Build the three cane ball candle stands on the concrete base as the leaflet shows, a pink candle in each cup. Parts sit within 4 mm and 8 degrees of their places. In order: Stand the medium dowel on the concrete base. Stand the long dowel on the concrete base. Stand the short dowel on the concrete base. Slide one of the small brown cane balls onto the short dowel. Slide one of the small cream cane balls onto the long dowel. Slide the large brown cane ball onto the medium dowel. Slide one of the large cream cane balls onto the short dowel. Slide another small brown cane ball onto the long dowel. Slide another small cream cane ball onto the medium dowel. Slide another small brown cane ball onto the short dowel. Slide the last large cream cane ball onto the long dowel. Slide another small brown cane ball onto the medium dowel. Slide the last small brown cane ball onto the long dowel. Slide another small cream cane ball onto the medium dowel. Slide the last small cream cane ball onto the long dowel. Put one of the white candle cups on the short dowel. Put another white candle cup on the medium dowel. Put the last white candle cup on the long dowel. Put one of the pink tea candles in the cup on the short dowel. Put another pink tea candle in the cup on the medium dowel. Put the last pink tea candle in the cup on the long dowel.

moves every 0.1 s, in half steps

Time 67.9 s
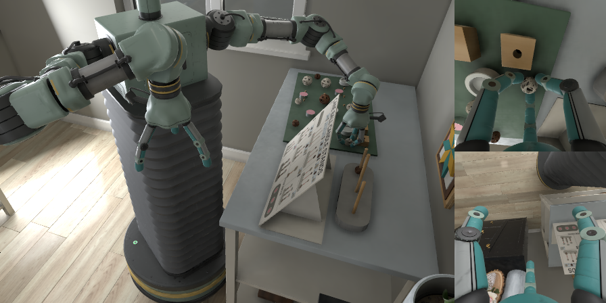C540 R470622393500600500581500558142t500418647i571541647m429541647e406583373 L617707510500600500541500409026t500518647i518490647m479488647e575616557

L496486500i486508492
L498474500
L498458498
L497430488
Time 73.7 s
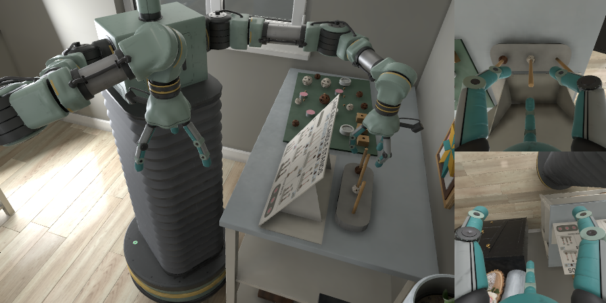C540 R470622393500600500581500558142t500418647i571541647m429541647e406583373 L606663444501600500517500401073t500545647i538478647m461477647e580603510

L533458595
L537480618
L536498632
L531508637
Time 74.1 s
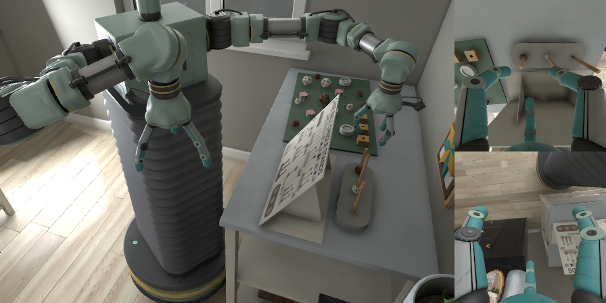C540 R470622393500600500581500558142t500418647i571541647m429541647e406583373 L613658462501600500517500401073t500545647i538478647m461477647e581600526

L525514637
L520518636
L514522636
L511524638
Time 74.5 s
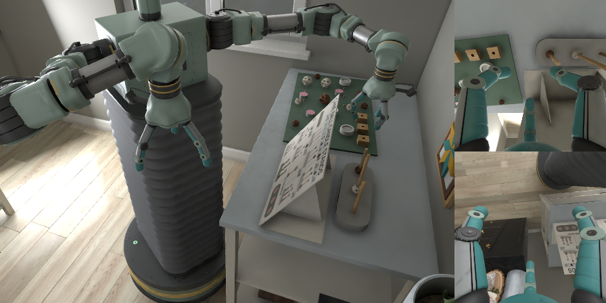C540 R470622393500600500581500558142t500418647i571541647m429541647e406583373 L617661486501600500517500401073t500545647i538478647m461477647e579602546

L507526637
L503526639
L499528639
L497528636
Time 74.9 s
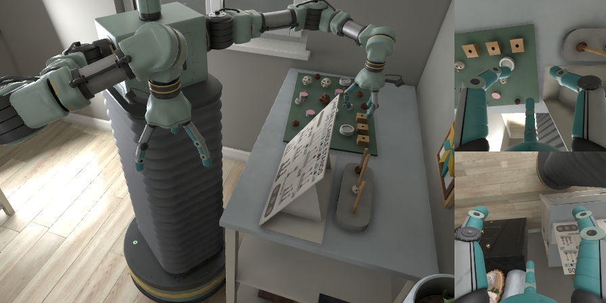C540 R470622393500600500581500558142t500418647i571541647m429541647e406583373 L618667510501600500517500401073t500545647i538478647m461477647e573604564

L493530636
L491530636
L489532636
L487532635
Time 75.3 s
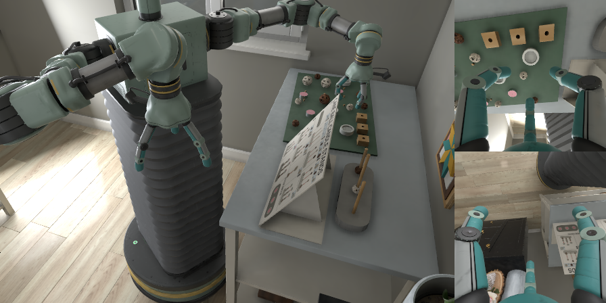C540 R470622393500600500581500558142t500418647i571541647m429541647e406583373 L617673533500600500517500401073t500545647i538478647m461477647e564605579

L484534635
L482536635500500500500
Re504498500 L478538633e449502554
L476540632e451506548
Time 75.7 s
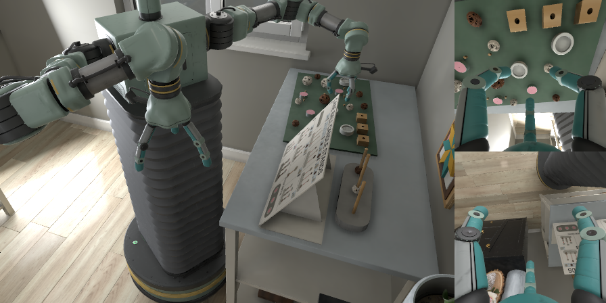C540 R470622393500600500581500558142t500418647i571541647m429541647e406583373 L615679556500600500516500401073t500545647i538478647m461477647e555604590

L474544630e452508542
L472548626e456510536
L474552610e465516527
L478554590e480518516
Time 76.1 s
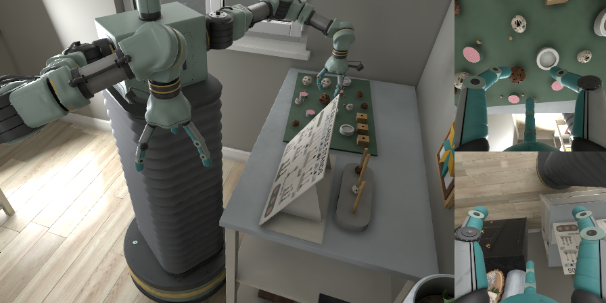C540 R470622393500600500581500558142t500418647i571541647m429541647e406583373 L610688578500600500517500401073t500545647i538478647m461477647e546606598

L484546561
L489536535
L495518514
hold
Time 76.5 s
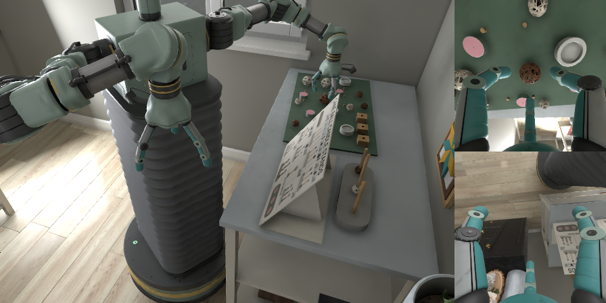C540 R470622393500600500581500558142t500418647i571541647m429541647e406583373 L609696586500600500517500401073t500545647i538478647m461477647e545608599

L496500500
hold
hold
L500520500t500496500i496502500m503502500
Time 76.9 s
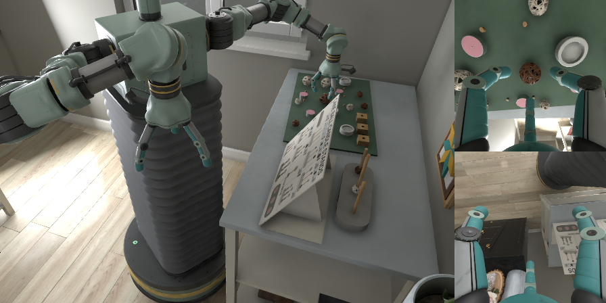C540 R470622393500600500581500558142t500418647i571541647m429541647e406583373 L608696586500600500517500401073t500545647i538478647m461477647e545608599

L500542498t500495500i496503500m504503500
L500550498t500495500i496503500m504503500
L498540500t500495500i495503500m504503500
L498520500t500495500i495503500m504502500
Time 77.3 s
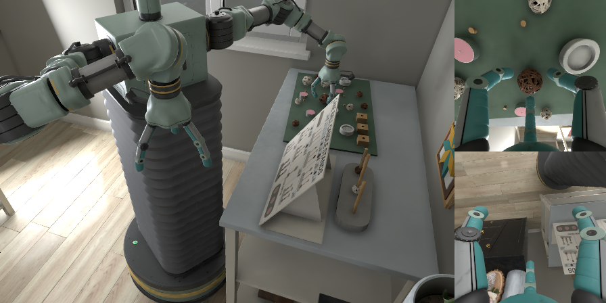C540 R470622393500600500581500558142t500418647i571541647m429541647e406583373 L609704586500600500516500401063t500539647i534481647m465480647e548610596

Lt500495500i495502500m504502500
Lt500495500i495503500m504502500
Lt500495500i495503500m504503500
Lt500495500i495503500m504503500
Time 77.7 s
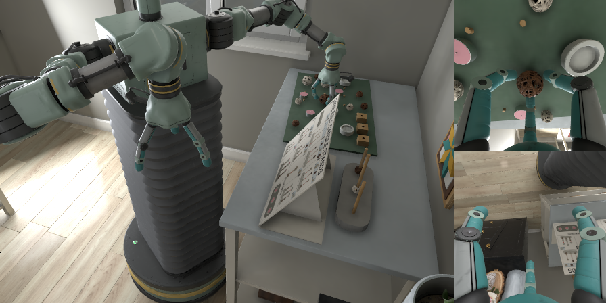C540 R470622393500600500581500558142t500418647i571541647m429541647e406583373 L609705586500600500516500401051t500533647i528484647m470482647e548611596

Lt500495500i495503500m504502500
Lt500495500i495503500m505502500
Lt500499500i498501500m501500500
L496494500t500495498i493504497m506504498
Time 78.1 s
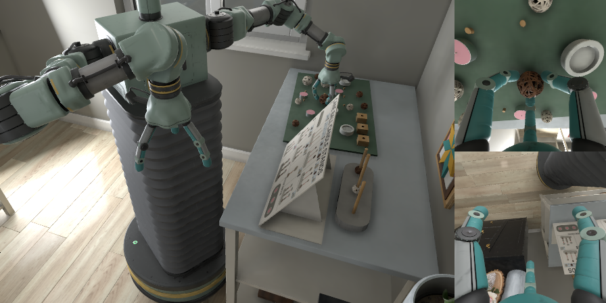C540 R470622393500600500581500558142t500418647i571541647m429541647e406583373 L609705586500600500517500401044t500529647i525486647m472484647e548611596

L496488500t500491497i488507495m512507496
L498476500t500488495i485508493m515509494
L498460498t500489496i486508494
L504444482e498488504
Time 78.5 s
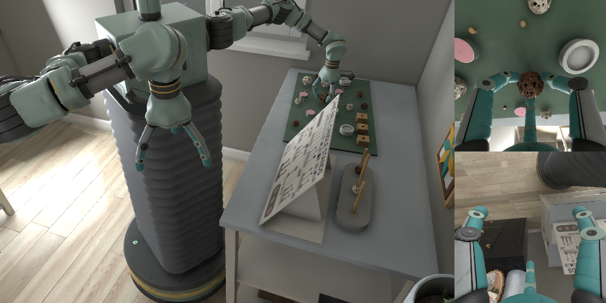C540 R470622393500600500581500558142t500418647i571541647m429541647e406583373 L609702586500600500517500401042t500528646i524486646m473485647e547609597

L510430457e504484498
L519428423e522482484
L524430398e537484471
L525438378e544488462
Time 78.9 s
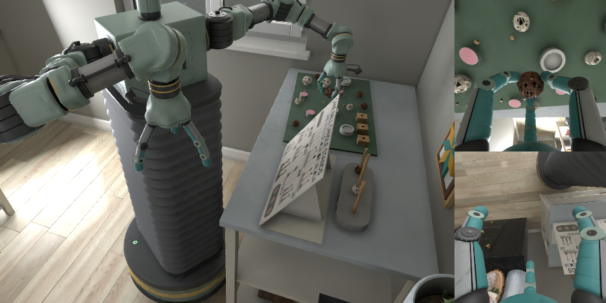C540 R470621393500600500581500558142t500418647i571541647m429541647e406583373 L612690575500600500517500401042t500528646i524486646m473485647e549606596

L524444372e550494454
L520450369e553496449
L516452369e558498441
L512454367
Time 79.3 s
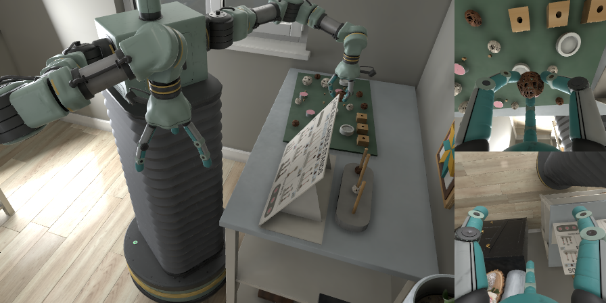C540 R470622393500600500581500558142t500418647i571541647m429541647e406583373 L616682553500600500517500401042t500528646i524486646m473485647e557605588

L509454364
L507454364
L503456364
L501456363
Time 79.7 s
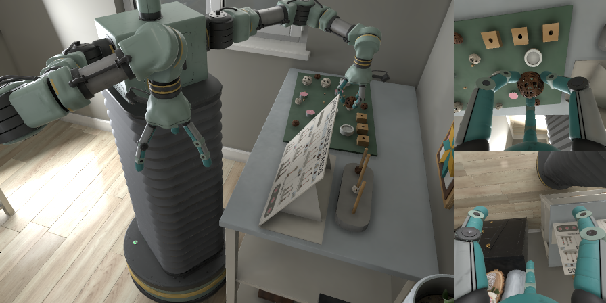C540 R470622393500600500581500558142t500418647i571541647m429541647e406583373 L618674529500600500517500401042t500528646i524486646m473485647e566605576

L496458365
L494458365
L490458365
Re506500501 L486458364e540484393
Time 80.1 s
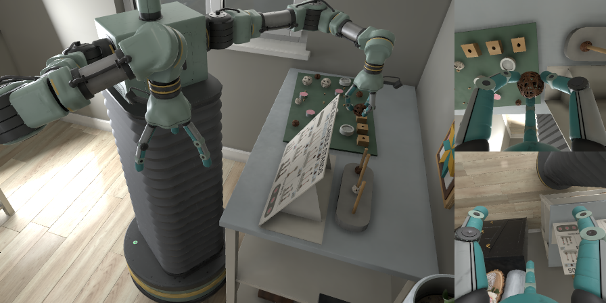C540 R470622393500600500581500558142t500418647i571541647m429541647e406583373 L618668505500600500517500401042t500528646i524486646m473485647e574604561

L484458364
L480458366
L478458365
L474460365
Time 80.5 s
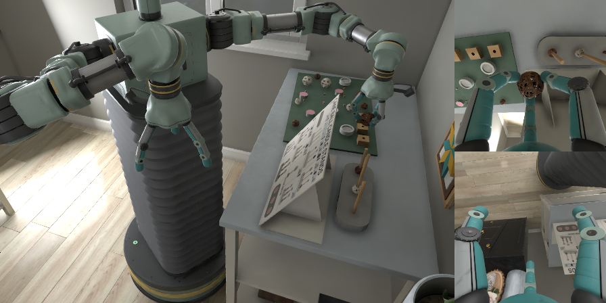C540 R470622393500600500581500558142t500418647i571541647m429541647e406583373 L616661482500600500517500401042t500528646i524486646m473485647e580601543

L472460365
L466462366
L462462366
L458464368
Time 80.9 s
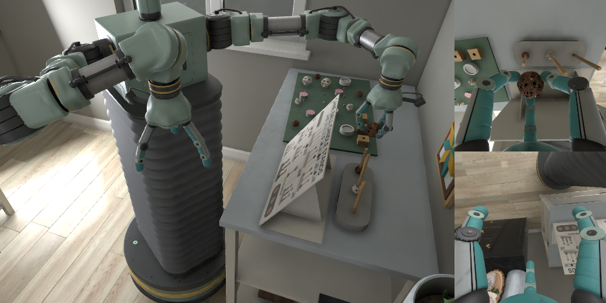C540 R470622393500600500581500558142t500418647i571541647m429541647e406583373 L611655458500600500517500401042t500528646i524486646m473485647e581598523

L456466369
L452472369
L447478373
L447488383
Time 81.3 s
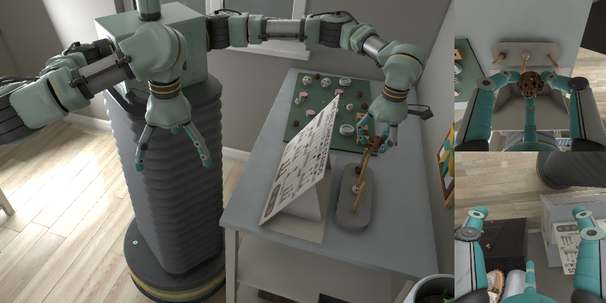C540 R470622393500600500581500558142t500418647i571541647m429541647e406583373 L604650435500600500517500401042t500528646i524486646m473485647e578595501

L449500401
L462514432
L475520464
L489516487
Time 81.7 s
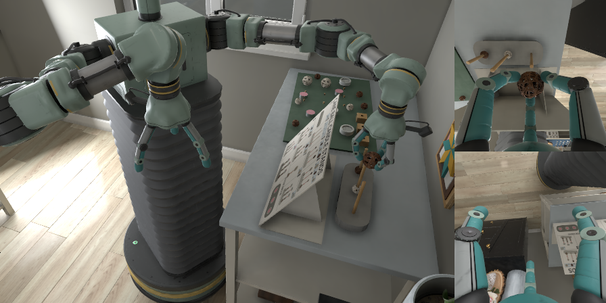C540 R470622393500600500581500558142t500418647i571541647m429541647e406583373 L597652421500600500517500401042t500528646i524486646m473485647e573596488

L496506498498502500500
L498500502
hold
hold
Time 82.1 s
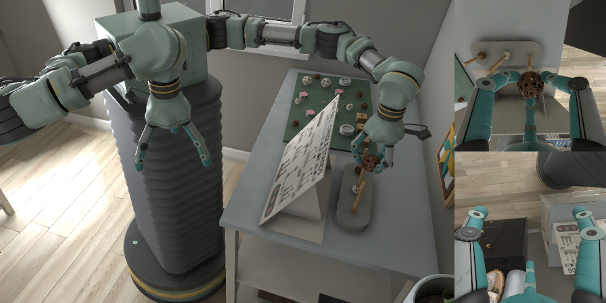C540 R470622393500600500581500558142t500418647i571541647m429541647e406583373 L597653420500600500516500401042t500528646i524486646m473485647e573596488

hold
hold
L498498504
L497498506
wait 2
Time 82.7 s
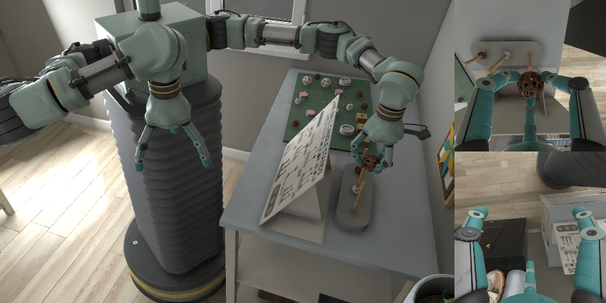C540 R470622393500600500581500558142t500418647i571541647m429541647e406583373 L597653421500600500516500401042t500528646i524486646m473485647e573597488

hold
L498512502
L498528502
L498548502
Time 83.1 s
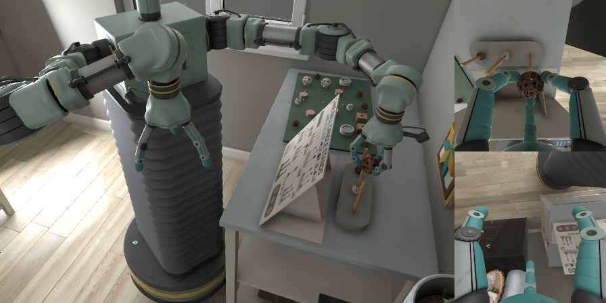C540 R470622393500600500581500558142t500418647i571541647m429541647e406583373 L597657421500600500516500401042t500528646i524486646m473485647e573598488

L498556502
L498552502
L498544502
L498540502
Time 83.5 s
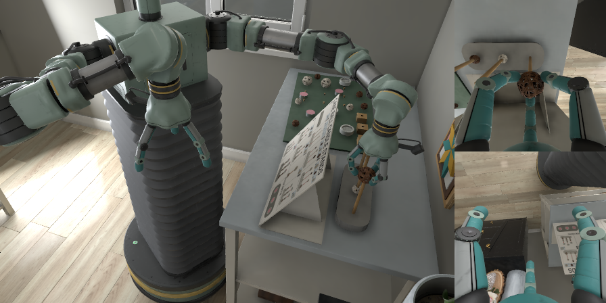C540 R470622393500600500581500558142t500418647i571541647m429541647e406583373 L597666421500600500516500401042t500528646i524486646m473485647e574603488

L498546502i488508495m514509494
L498562504
L498578502
L498590502
